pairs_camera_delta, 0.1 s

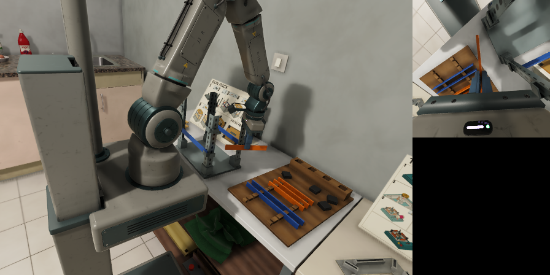R 157 30 882, -12 86 50, -13 -51 85, 4. Base. Camera 604, 11 -88 -47

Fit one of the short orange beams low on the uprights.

position x=-28 y=-12 z=+17 rotation rx=+1.4 ry=-8.2 rz=-4.4 grip=-4
